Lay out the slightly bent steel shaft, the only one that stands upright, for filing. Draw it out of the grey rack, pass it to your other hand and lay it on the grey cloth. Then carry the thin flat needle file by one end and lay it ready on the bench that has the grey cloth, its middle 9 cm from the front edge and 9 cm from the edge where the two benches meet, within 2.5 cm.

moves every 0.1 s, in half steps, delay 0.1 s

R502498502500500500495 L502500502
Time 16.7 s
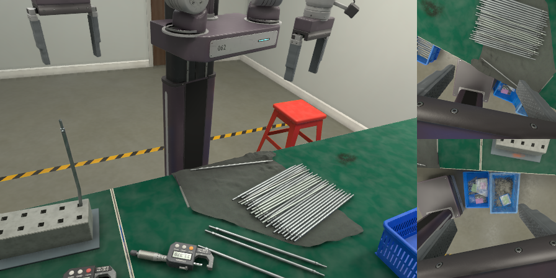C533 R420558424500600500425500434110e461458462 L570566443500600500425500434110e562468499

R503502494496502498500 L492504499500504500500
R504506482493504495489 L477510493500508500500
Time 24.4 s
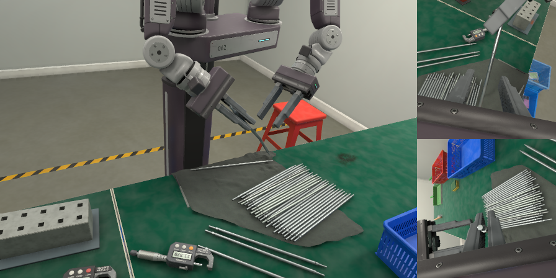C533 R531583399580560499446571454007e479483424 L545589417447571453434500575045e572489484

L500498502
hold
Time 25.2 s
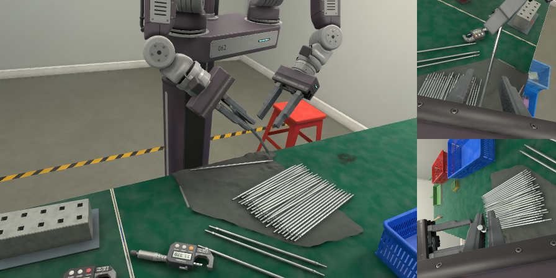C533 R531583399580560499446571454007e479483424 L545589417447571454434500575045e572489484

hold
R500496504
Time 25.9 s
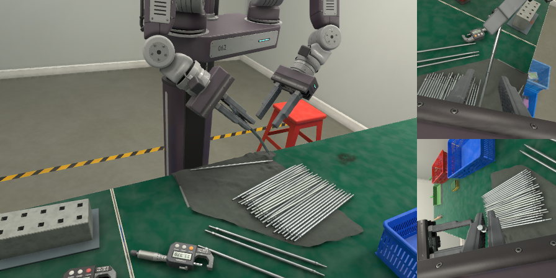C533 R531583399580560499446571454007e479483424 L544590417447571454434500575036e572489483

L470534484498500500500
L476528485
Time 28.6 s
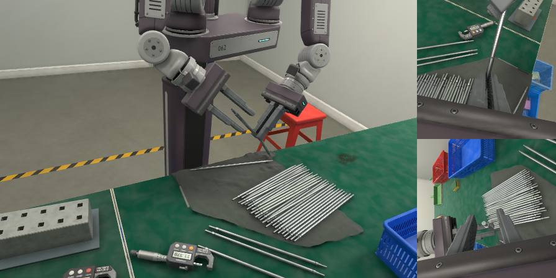C533 R528580400580560499446571454036e477481425 L540602414446571455435500576007e569498479

R435478508508498515500 L506562529522512485500
R448502510513498524500 L497558524524514483500
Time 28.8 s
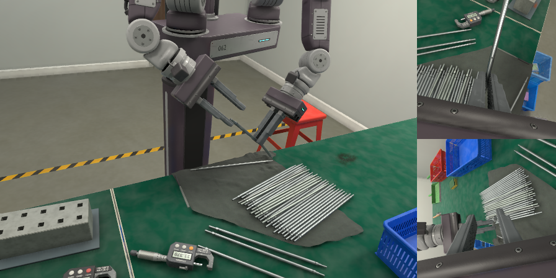C533 R519577400576565501443569455036e473477429 L541610418449578464439496579007e569504477

R465524510514498530500 L492552519525514479500
R474534511514498534500 L494550517525510475500
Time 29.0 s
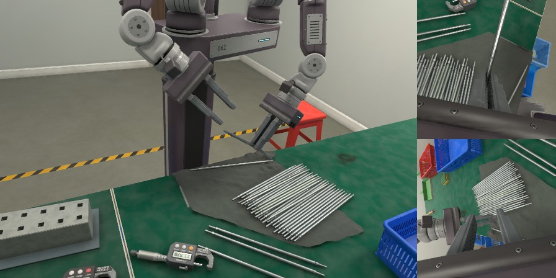C533 R515579401569572506436565459036e474476430 L540616420453584475443493582007e566508476

R476536511514498536500 L496550518524508473500
R474536511512498536500 L496548518520508472500
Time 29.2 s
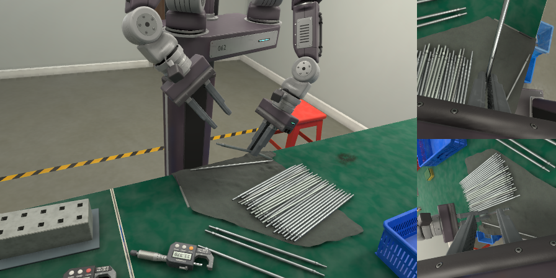C533 R512583402559580510428558461036e477475430 L539622421461591484445491583007e562512474

R474536511508500535500 L496546518516506470500
R472538511506500535500 L496546516514504467500
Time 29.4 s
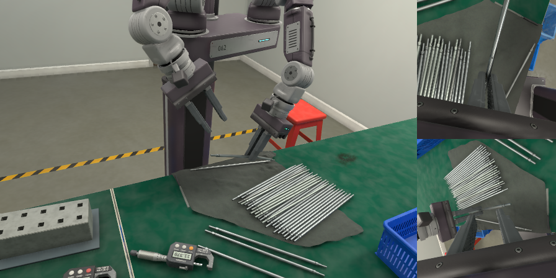C533 R509588403548587513421549463036e480475429 L539627423471595491446491584007e558516474

R471538508502500536500 L496548514512502465500
R471540508498500536500 L496550514510500465500
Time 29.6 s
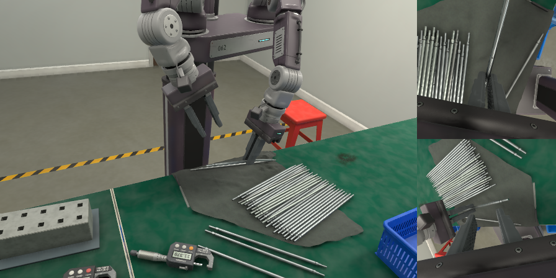C533 R506592403536592514415539464036e483476429 L538632424483599497446494584007e552522473

R471542508494500535500 L499552512506500470500
R467546508490502535500 L501558508503500478500
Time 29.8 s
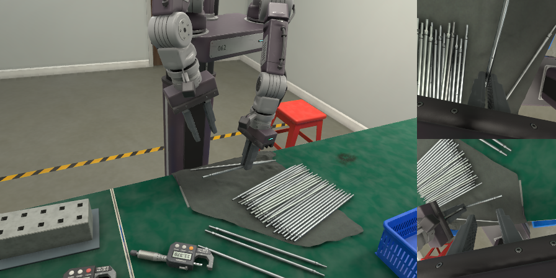C533 R504596404527595513412530463036e484476429 L538637425492600499446497584007e549525474

R465550510486502534500 L501556506501500488500
R460556513484500532500 L501544504
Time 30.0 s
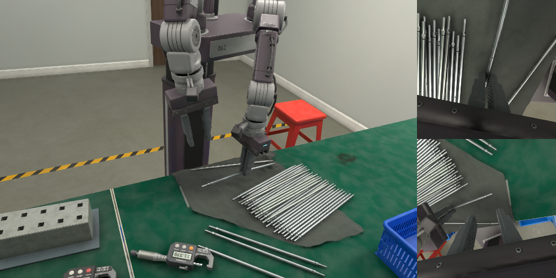C533 R500601404515599509409517463036e487477428 L538643426499600500446499584007e546533475

R457562521485500524496 L500528502
R455570537490500513500 L500516502
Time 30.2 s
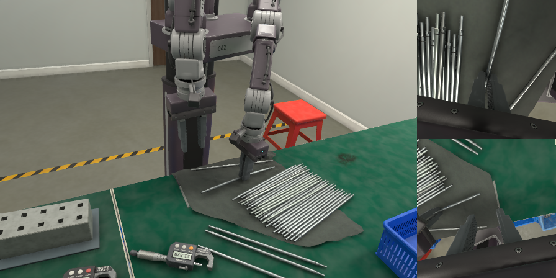C533 R495607405504600503408505462036e490479427 L538648426500600501446500584007e546541476

R454574549495500505493 L498510502498500502515
R453576553
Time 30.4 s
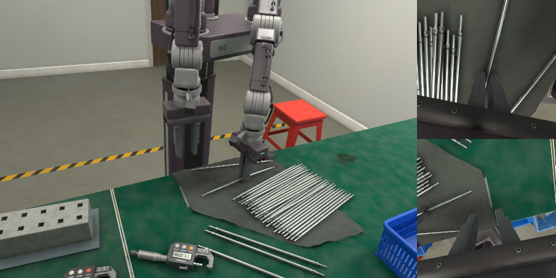C533 R491615410501600500407501462029e490483423 L538649426500600500446500584007e546544477

R464578548500500500497
R481576542 L502500500
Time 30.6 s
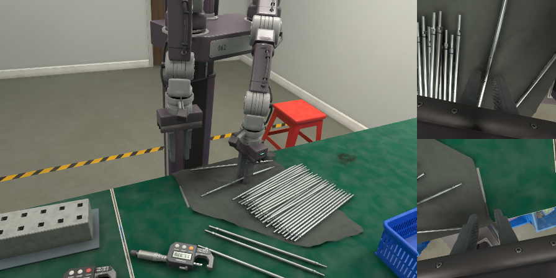C533 R485626416501600500407501462026e485494417 L538649426500600500446500584023e546545478

R492564529500500502500
R502546518 L502500500500500500497
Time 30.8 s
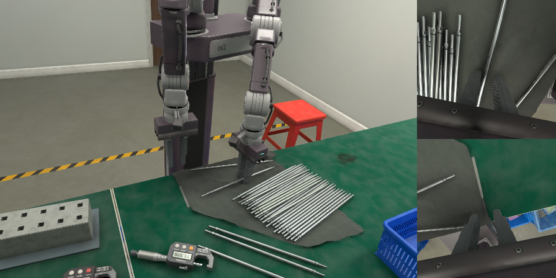C533 R484632419501600500407501462026e484499416 L538649426500600500446500584022e546545478

R505526509 L502500500500500500490
R503510504 L502500502498500500490
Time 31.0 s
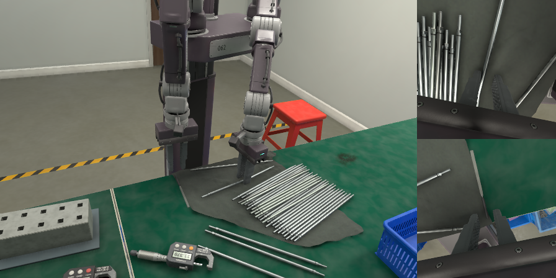C533 R485637420500600500407500462026e484504414 L538649426500600500446500584022e546545478

R502500502 L500500504500500500508
L500500504500500500500
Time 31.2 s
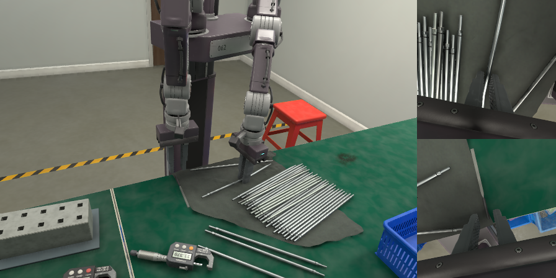C533 R485638420500600500407500462026e485506414 L538649425500600500446500584012e546545478

hold
hold
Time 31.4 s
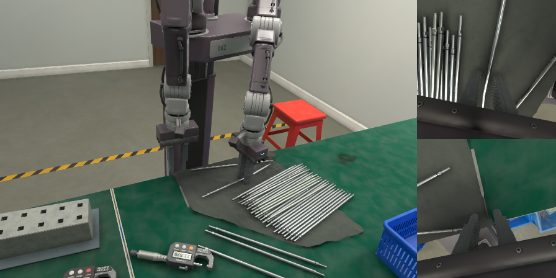C533 R485637420500600500407500462026e485506414 L538649425500600500446500584021e546545478

hold
R500516502500500500495 L500484504
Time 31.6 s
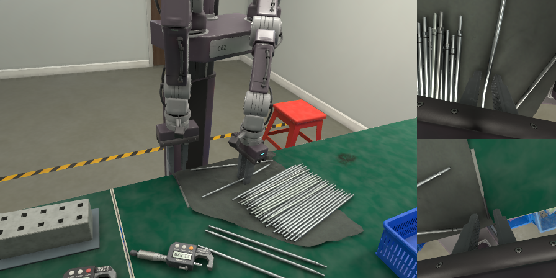C533 R485637420500600500407500462026e485506414 L538649425500600500446500584021e546545478

R500534500500500500493 L501464504500500500506
R500544502 L505438511
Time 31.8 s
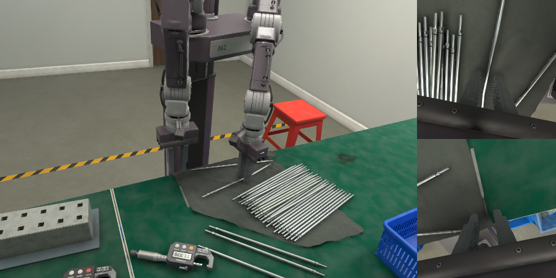C533 R485641420500600500407500462019e485510413 L538646426500600500446500584027e546539476

R502546502 L509424525500500500506
R502536502 L516420546
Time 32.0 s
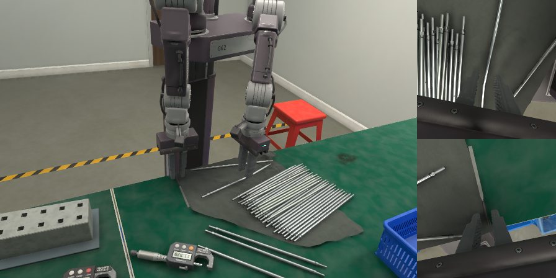C533 R485645420500600500407500462019e485512412 L539640427500600500446500584033e545533475

R500520502 L524426563500500500505
R500508504 L527438572
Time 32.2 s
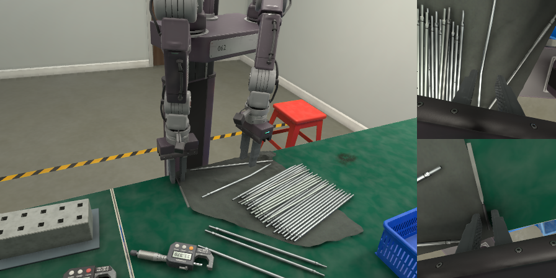C533 R485649420500600500407500462020e485518412 L541630434500600499446501584038e547512474

R500502504500502500480 L526450570
L520464553
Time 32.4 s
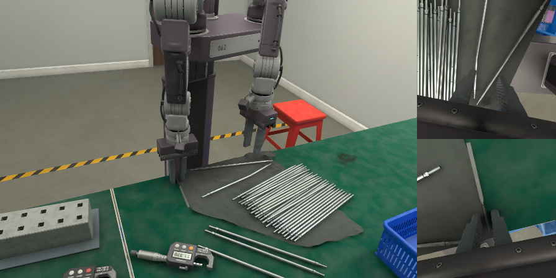C533 R485649420500600500407500463019e485518412 L544625441500600498446501584038e548503476

R500502502500500500500 L512478534
L506488517
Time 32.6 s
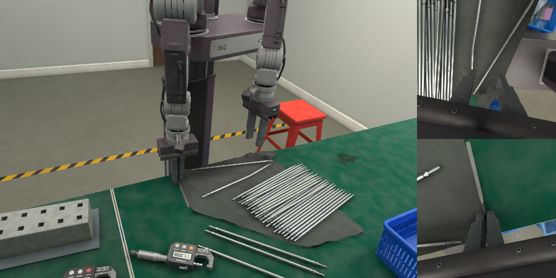C533 R485649420500600500407500463005e485518412 L546623445500600499446501584038e549499477

hold
hold
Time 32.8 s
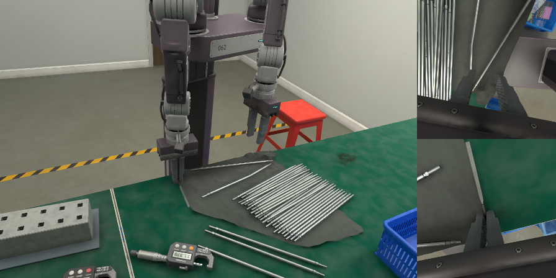C533 R485649420500600500407501463005e485518412 L546622445500600499446501584038e549499478

L500500502502500500500
hold
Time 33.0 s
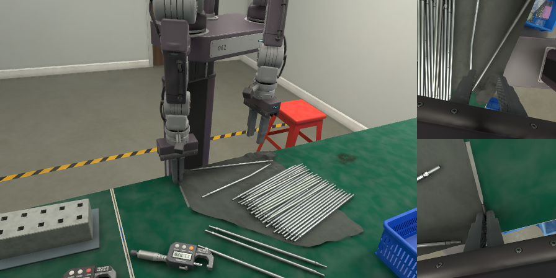C533 R485649420500600500407501463005e485518412 L546622445500600499446500584038e549499478

hold
hold
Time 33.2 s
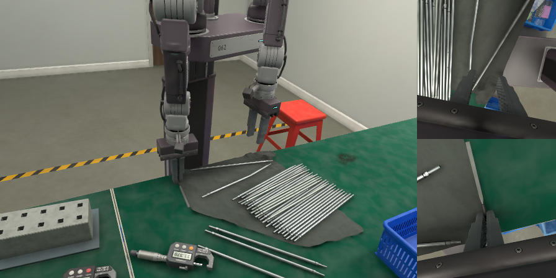C533 R485649420500600500407501463005e485518412 L546622445500600500446500584038e549499478

hold
hold
L500500500
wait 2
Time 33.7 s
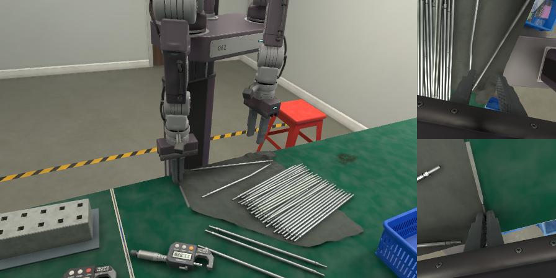C533 R485649420500600500407501463005e485518412 L546622445500600500446500584038e549499477

hold
R500488502
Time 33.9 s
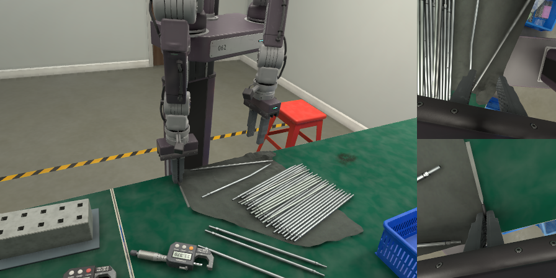C533 R485649420500600500407501463005e485518412 L546622445500600500446500584038e549499477

R498474500
R494456499
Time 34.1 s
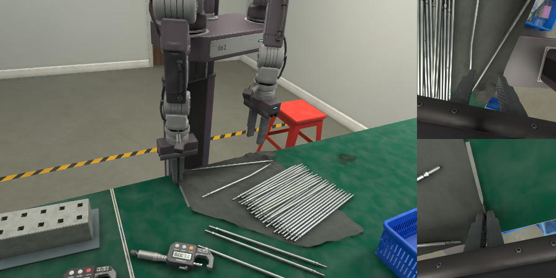C533 R485648420500600500407500463005e485515412 L546622445500600500446500584038e549499477

R484446496
R456460480
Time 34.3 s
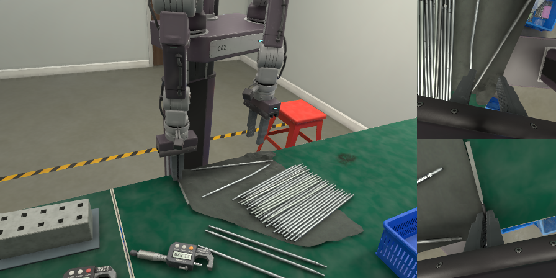C533 R484643419500600500407500463005e483510413 L546622445500600500446500584038e549499477

R428480465
R415496457
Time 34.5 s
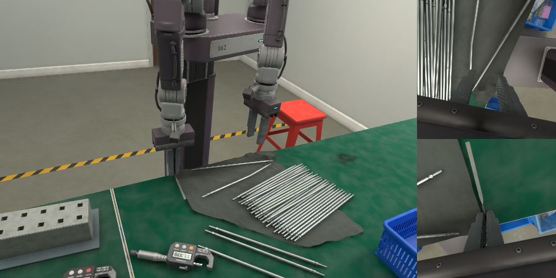C533 R480639418500600500407500463005e480508413 L546622445500600500446500584038e549499477

R416506459
R439526470
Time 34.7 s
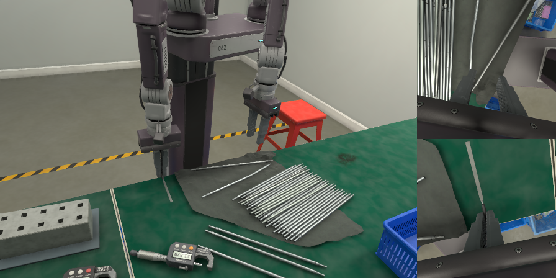C533 R469639412501600501407501463005e467508415 L546622445500600500446500584038e549499477

R466540484
R487540492
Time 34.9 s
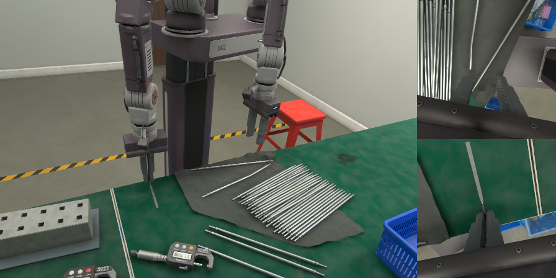C533 R463643409501600501407501463005e464512415 L546622445500600500446500584038e549499477

R498530498
R502520502
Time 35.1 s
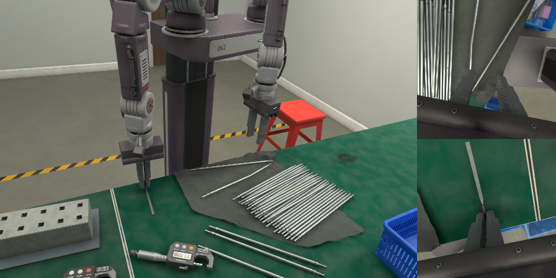C533 R462646408500600501407501463005e464515415 L546622445500600500446500584038e549499477

R501512504498500500515
R500504502
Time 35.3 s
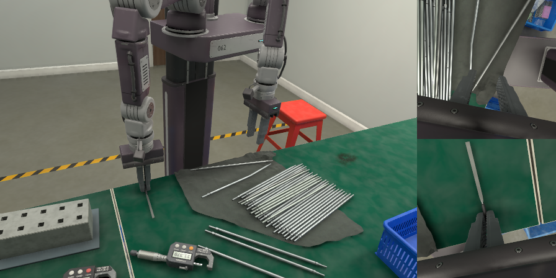C533 R462649408500600500407500463005e464518415 L546622445500600500446500584038e549499477

R500500502500500500500
hold
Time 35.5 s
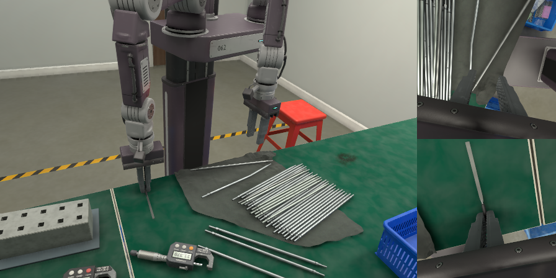C533 R462649408500600500407500463020e464518415 L546622445500600500446500584038e549499477

hold
hold
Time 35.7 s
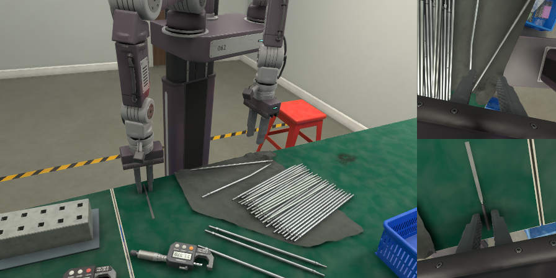C533 R462649408500600500407500463020e464518415 L546622445500600500446500584038e549499477

R502482502
R502462502500500500508
